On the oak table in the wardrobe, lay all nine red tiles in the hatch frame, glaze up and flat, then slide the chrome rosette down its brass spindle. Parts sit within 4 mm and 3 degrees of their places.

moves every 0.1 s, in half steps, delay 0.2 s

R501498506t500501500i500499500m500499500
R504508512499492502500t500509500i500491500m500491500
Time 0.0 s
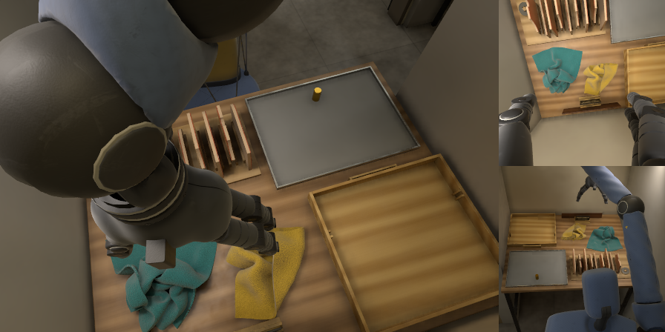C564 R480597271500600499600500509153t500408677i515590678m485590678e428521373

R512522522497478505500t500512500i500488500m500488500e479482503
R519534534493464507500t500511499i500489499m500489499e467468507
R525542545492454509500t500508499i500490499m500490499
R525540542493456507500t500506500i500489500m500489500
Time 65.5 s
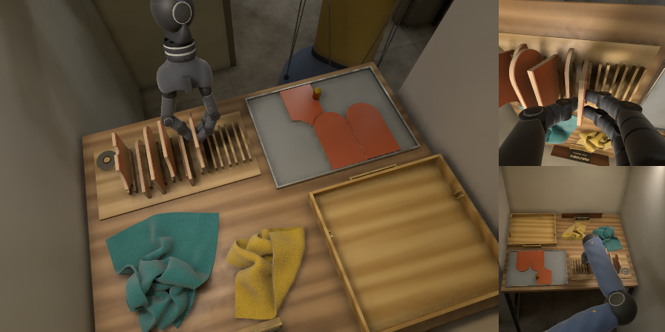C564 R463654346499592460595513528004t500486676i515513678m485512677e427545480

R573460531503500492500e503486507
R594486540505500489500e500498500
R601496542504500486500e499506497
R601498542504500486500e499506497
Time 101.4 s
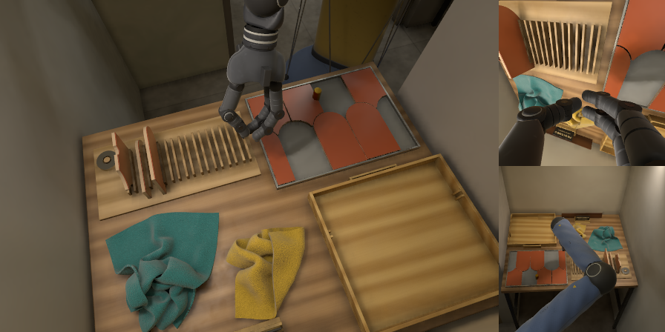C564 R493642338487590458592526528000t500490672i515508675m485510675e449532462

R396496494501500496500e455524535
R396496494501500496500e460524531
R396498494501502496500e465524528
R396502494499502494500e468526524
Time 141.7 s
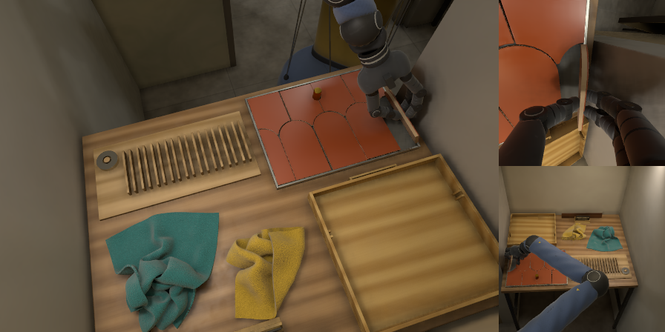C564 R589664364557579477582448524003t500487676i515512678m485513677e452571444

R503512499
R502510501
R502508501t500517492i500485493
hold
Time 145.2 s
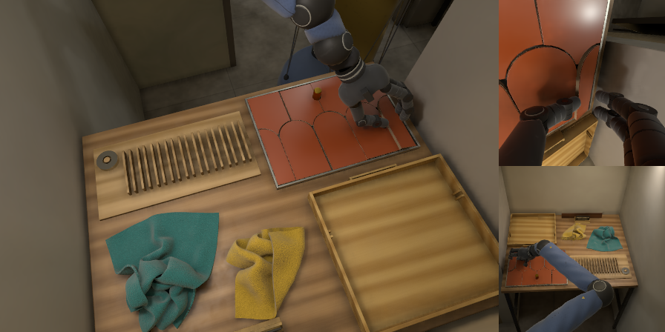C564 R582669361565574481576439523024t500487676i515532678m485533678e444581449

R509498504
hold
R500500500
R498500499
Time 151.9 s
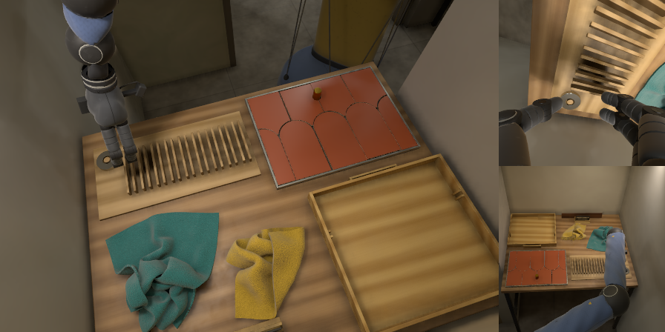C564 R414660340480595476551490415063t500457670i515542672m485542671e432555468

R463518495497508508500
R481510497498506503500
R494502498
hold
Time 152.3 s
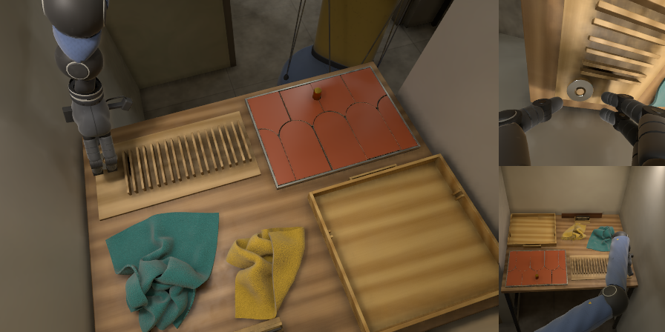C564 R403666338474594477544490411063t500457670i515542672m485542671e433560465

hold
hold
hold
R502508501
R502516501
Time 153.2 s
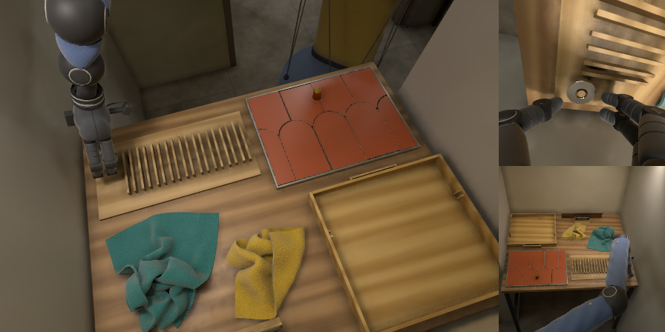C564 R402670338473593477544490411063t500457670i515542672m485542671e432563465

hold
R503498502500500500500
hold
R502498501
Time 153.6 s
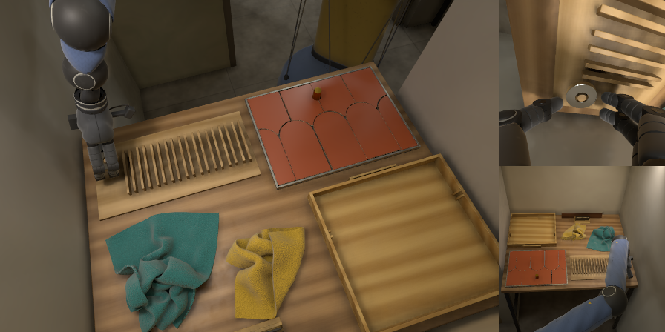C564 R402672338473593476544490411062t500457670i515542672m485542671e433563464

Rt500502498i500496494m500496494
R502502501t500509492i500489489m500489489
R502504501t500509493i500500501m500500501
R500504500t500503498i500501502m500501502
R501502498t500495501i500499495m500499495
R503504499t500503496i500497493m500497493
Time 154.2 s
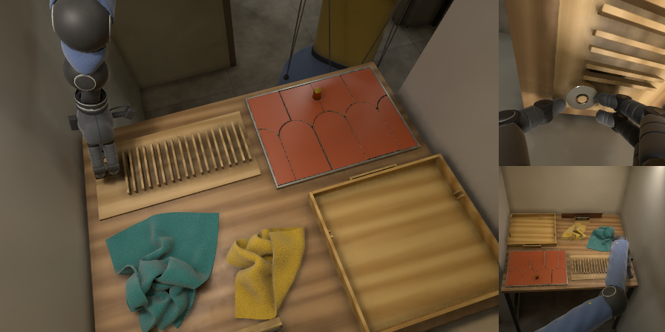C564 R402673338473593476544490411048t500465664i515535665m485535664e433564464

R503506499t500501495i500498494m500497495
R500506500i500501500m500497499
R500504500t500497503i500499500m500499500
Rt500499504i500497500m500499500
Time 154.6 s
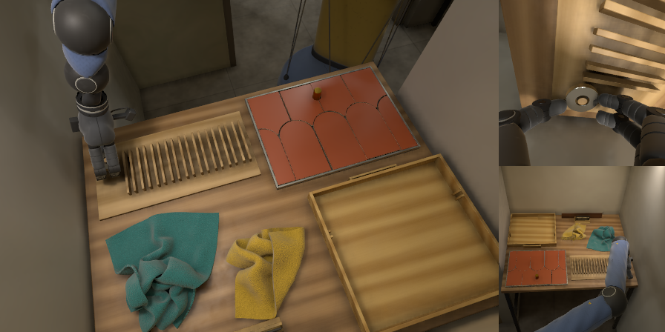C564 R402675338473593476544490411047t500465661i515535661m485534661e433565464

Rt500500504
Rt500504498i500494497m500497498
Ri500494497m500496498
R501494498t500505497
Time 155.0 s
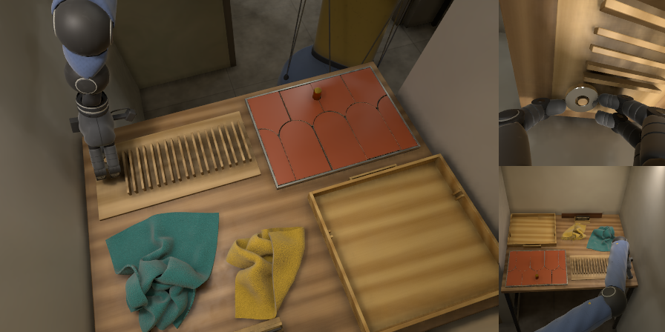C564 R401675338473593477544491411048t500464662i515535661m485533661e433565464

R503480499t500505498i500494498m500497499
R502472501i500493498
R503466502t500505498
R505446503t500506498i500492499m500497500
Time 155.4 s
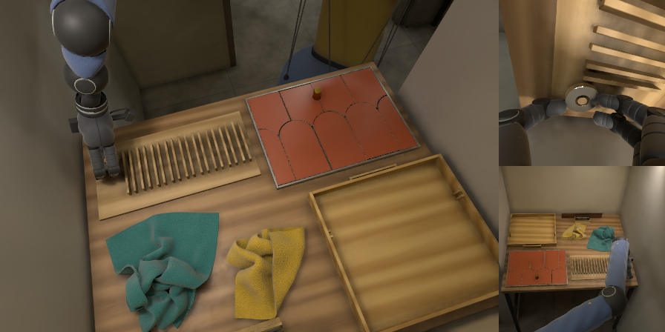C564 R401674338473593476544490411043t500466659i515533660m485529659e433565464

R511426505500498500500t500505498i500493499m500498500
R542430513500494500500t500504498e501460513
R575450525500488500500t500503499i500493498m500501501e495458523
R595472531500484500500
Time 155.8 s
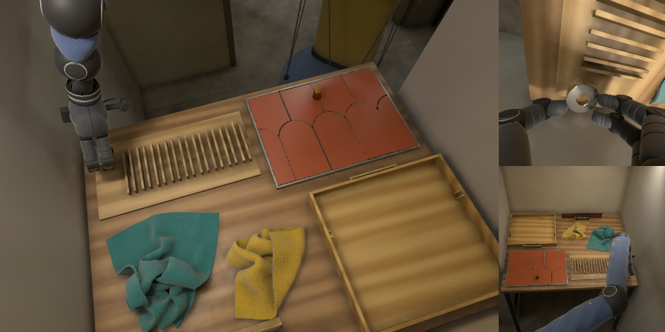C564 R402663338473593476545490411041t500466659i515533661m485526659e432559466

R604490535503482499500
R607500534503480499500t500502499
R607500534501480498500i500494498e491490518
R607498534501480498500e495488516
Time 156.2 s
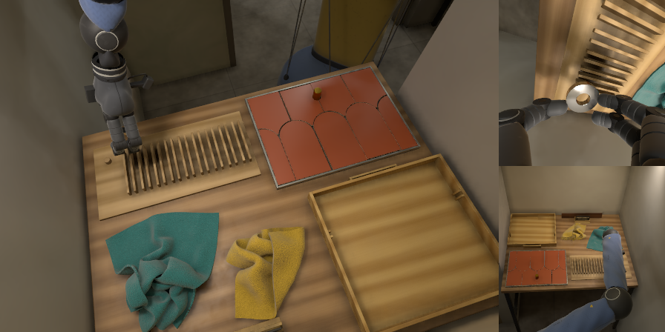C564 R421657344475593473554490417041t500466659i515533661m485527659e430551473

R609496535501480498500e496492509
R607500537501482498500t500505499i500492497m500499500e498494506
R606500536501482498500t500506498i500491496m500498499e501494503
R607500534501480498500e503496499
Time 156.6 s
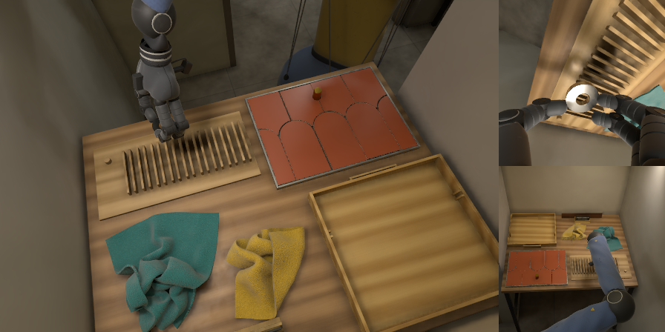C564 R444657352479593470566491426042t500466659i515533661m485527659e429547477

R607496534501480498500e505496496
R609498535501480498500e508496491
R606500536501482498500e510496488
R607498534501482498500e513496484
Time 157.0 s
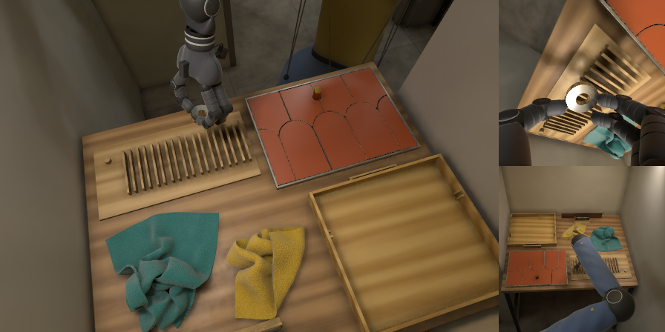C564 R467657359484593467576490436041t500466659i515533661m485525659e429544478

R607498534501480498500e515496481
R607498534503480499500e519492479
R607498534503480499500e521496475
R607498534501480498500e522498474
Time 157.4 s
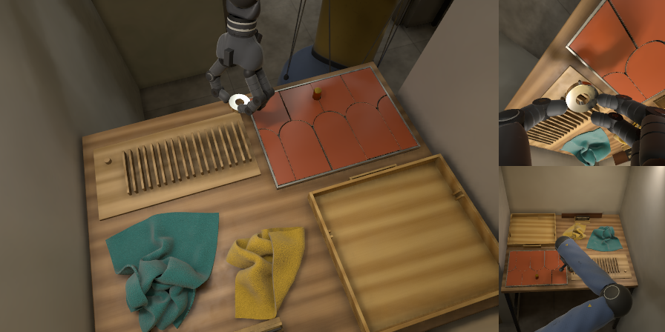C564 R490657367489593465584490447041t500466659i515533661m485525659e433542474

R606498536501482498500e526496471
R604498535501482498500e530496469
R602502531500482500500e529500466
R591508529500482500500e529504466
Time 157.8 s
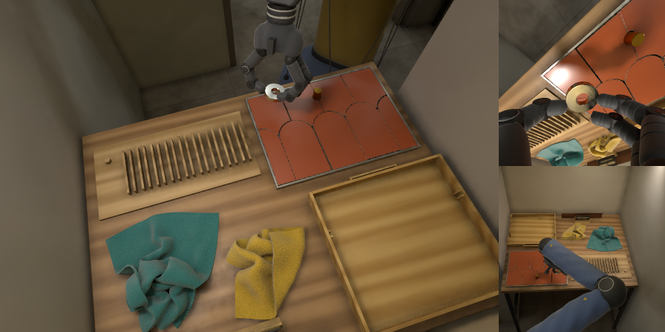C564 R513657374494593464591491460041t500466659i515533661m485525659e439539468

R579518525501486498500e526510467
R562520522501490498500
R548520515501492498500
R531516511500494500500
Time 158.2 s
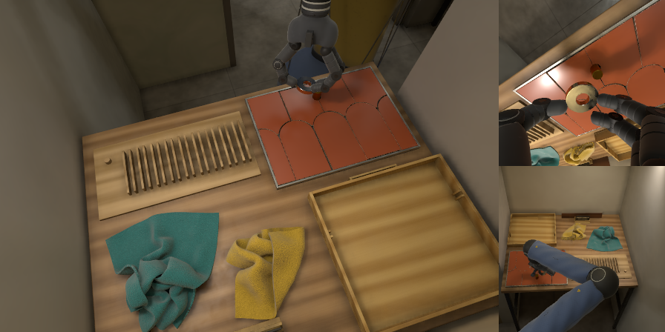C564 R533660381498593464595491471041t500466659i515533661m485525659e447539460

R519510508500496500500
R511502505
hold
hold
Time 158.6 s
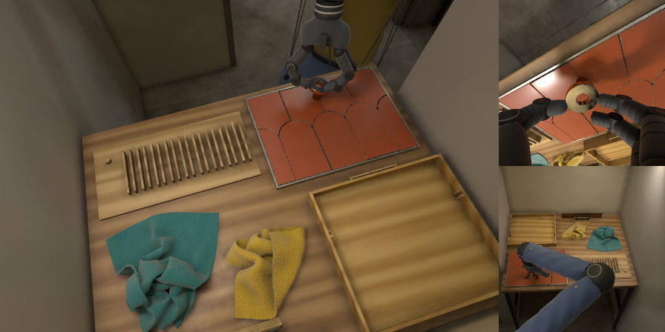C564 R540664383500593464597491476041t500466659i515533661m485525659e450541456

Rt500506499i500490495
hold
hold
R503498499501498498500
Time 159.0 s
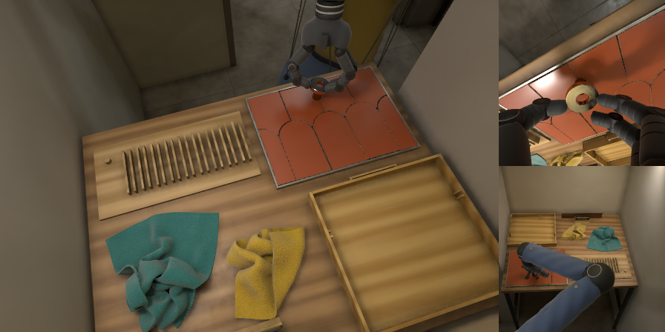C564 R540664383500593464597491476041t500466660i515533661m485525659e450541456

R501500498503498495500
R500502500504500493500
R502502501503500495500
R502502501505500496500
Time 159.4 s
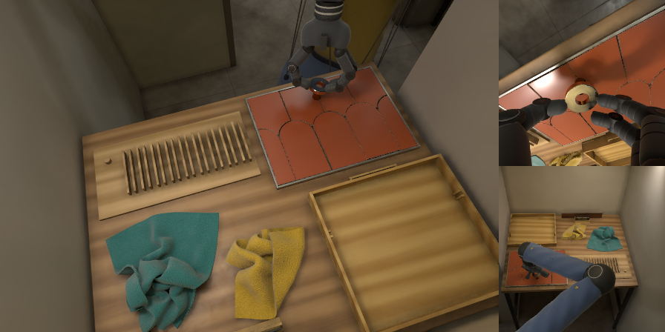C564 R540664383502594465597489477041t500466660i515532660m485525659e448542457

R500502500505500496500
R500502500503500495500
R500502500503500495500
R500502500504498493500
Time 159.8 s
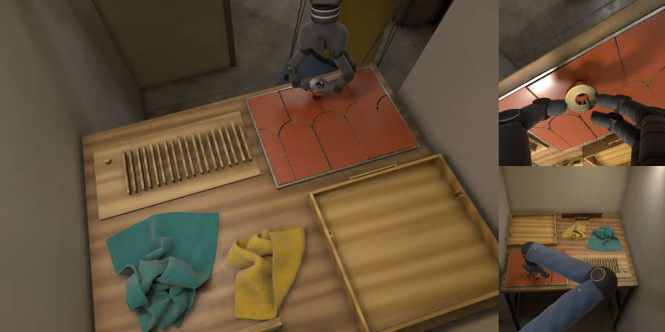C564 R540665383506595468596486476041t500466660i515532660m485525659e446544458

R503504499503498495500
R503508499502500497500
R503512499
R502516501501500498500e499510497
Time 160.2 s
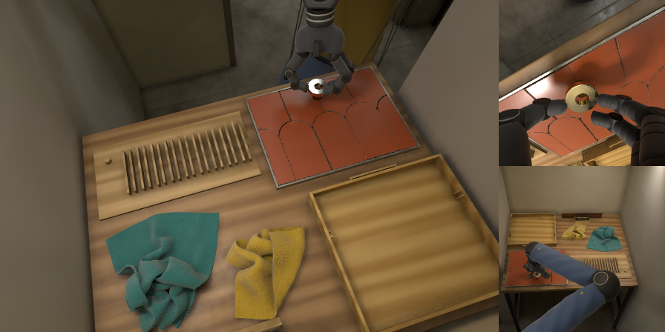C564 R540666383510595471596483477041t500465660i515532660m485525659e443547459

R502518501e499510497
R502516501e498516496
R502516501
R503514499
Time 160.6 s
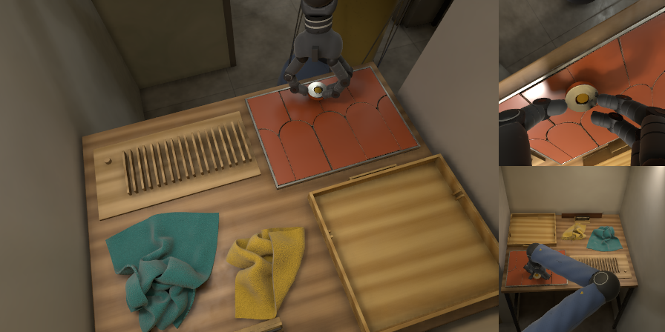C564 R540670383511595472595482476041t500466660i515532660m485525659e443549458

R503512499
R502506501
hold
hold
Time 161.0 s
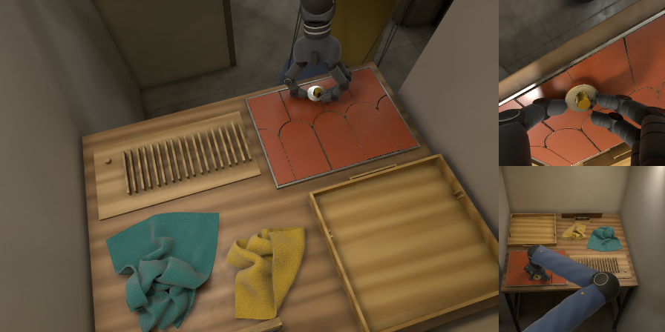C564 R540673383511595472595482476041t500466660i515532660m485525659e443552457

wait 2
Rt500503499i500495498
R503496499t500499500i500499500
R503494499t500499502i500502500m500502500
R502492501t500497505i500503502m500503500
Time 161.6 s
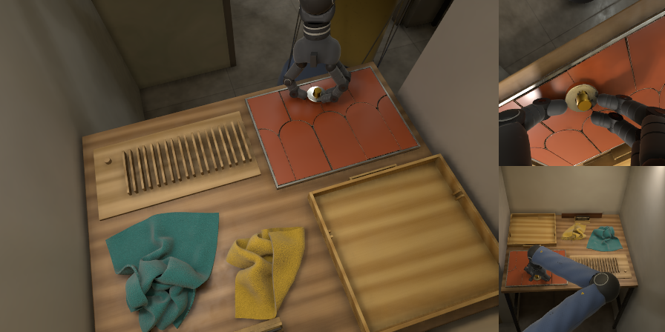C564 R540674383511595472595482476041t500466660i515533660m485525659e443552457

R502490501t500496507i500505504m500505500
R503488502t500491513i500510514m500516515
R503486499t500482512i500517516m500524519
R503488499t500471509i500515510m500521514
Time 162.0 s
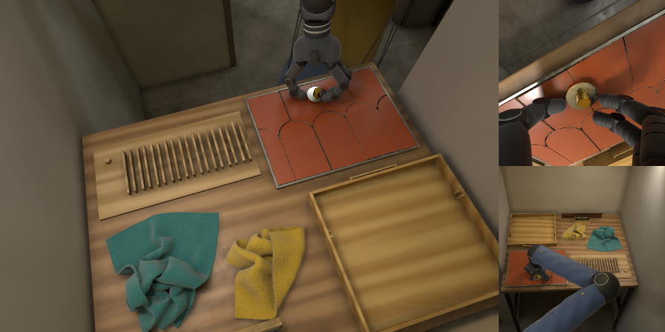C564 R540672383511595472595482476048t500463666i515537664m485529659e443551458

R500490500t500471503i500513504m500513505
R499490502t500473500i500507501m500508502
R499478502500500500500t500484497i500504501
R499456502t500496497
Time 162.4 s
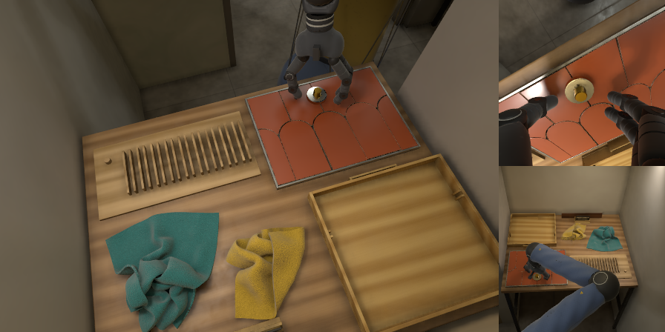C564 R540668383510595472596483476092t500441677i515556677m485554677e443549458

R487428508t500507501e487458535
R471416515t500509502e478450552
R454422523t500508502e467456565
R442436527t500504501
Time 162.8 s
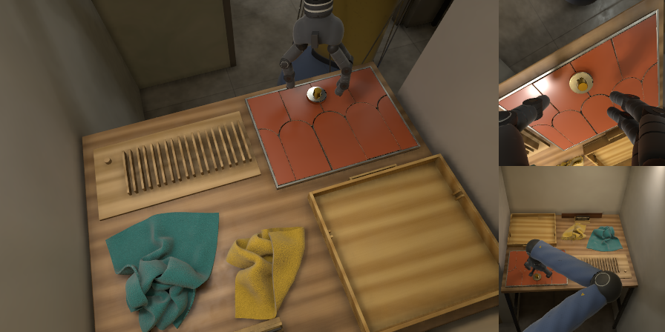C564 R537657384510595471596482476101t500435675i515558678m485557678e442543463

R446450524
R456462519
R472472513
R485480509
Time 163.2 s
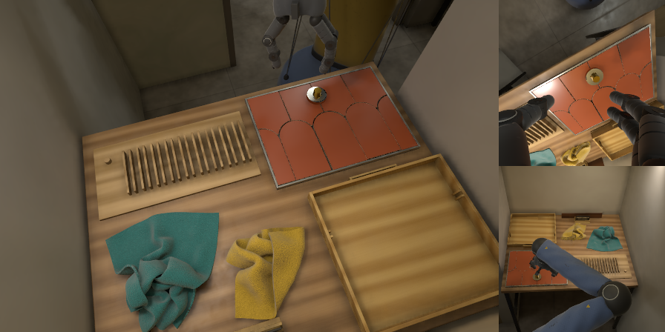C564 R525645389511595471596482476095t500440676i515558678m485557678e434535477

hold
hold
hold
hold
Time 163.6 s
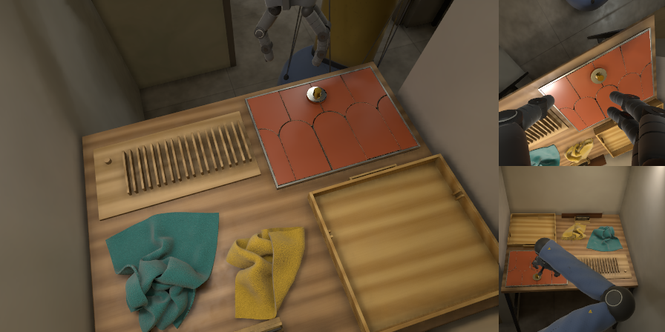C564 R522641391511595472596482476095t500440676i515558678m485557678e431534482

hold
hold
hold
hold
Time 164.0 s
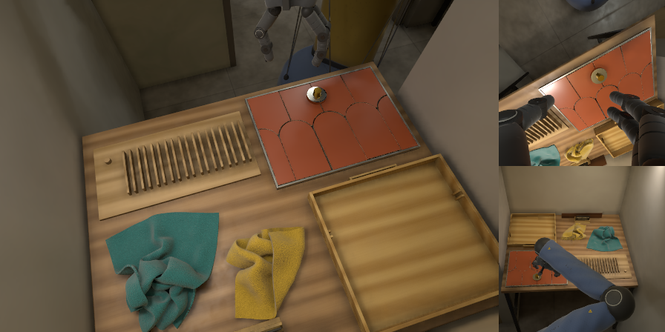C564 R522642391511595472596482476095t500440676i515558678m485557678e432534482

hold
hold
hold
hold
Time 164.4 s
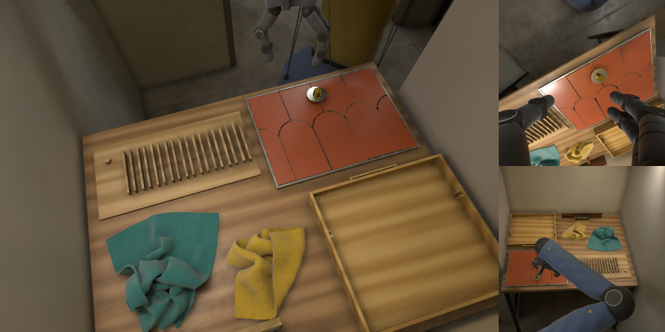C564 R522642391510595472596482476095t500440676i515558678m485557678e432534482

done
